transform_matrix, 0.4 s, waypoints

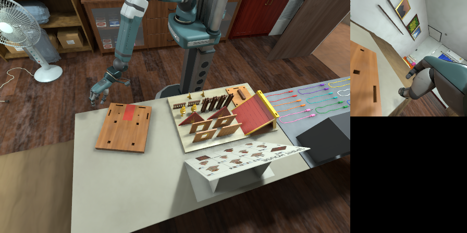R 678 370 894, 41 24 -88, 76 44 48, 19, tips 15 22 124, 15 69 126, 6 43 74. Base. Camera 520 975 1588, -25 -49 -84, -94 34 8
matrix: -0.495 0.764 0.414 0.678 0.869 0.436 0.236 0.370 0.000 0.476 -0.879 0.894; gripper: 0.019; thumb: 0.015 0.022 0.124; index: 0.015 0.069 0.126; middle: 0.006 0.043 0.074
base: 0.000 0.000 0.000

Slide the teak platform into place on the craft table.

matrix: -0.496 0.764 0.413 0.678 0.869 0.436 0.235 0.371 0.000 0.475 -0.880 0.893; gripper: 0.008; thumb: 0.015 0.029 0.124; index: 0.016 0.059 0.126; middle: 0.006 0.044 0.075
base: -0.014 0.001 -0.109
